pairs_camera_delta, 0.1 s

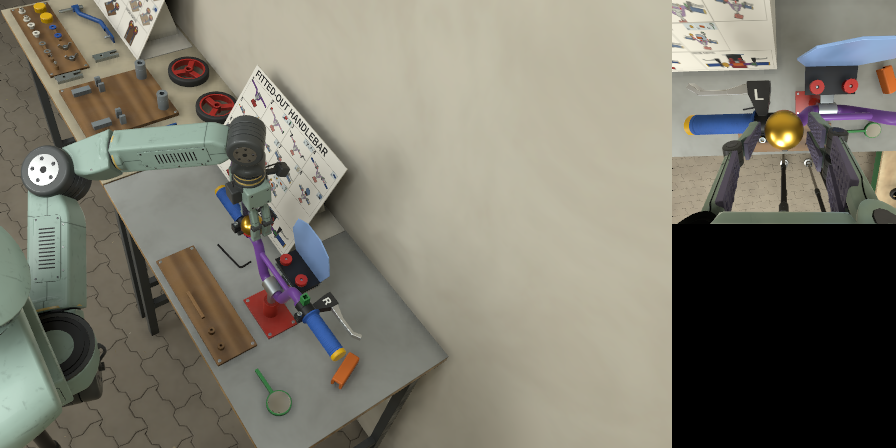R -177 -9 1277, -6 58 81, 53 71 -46, 59. Base. Camera 1263, 14 -61 -78

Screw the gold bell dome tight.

position x=+0 y=+0 z=+0 rotation rx=+2.1 ry=-17.0 rz=-24.0 | base forward=+0 left=+0 turn_left=+0.0
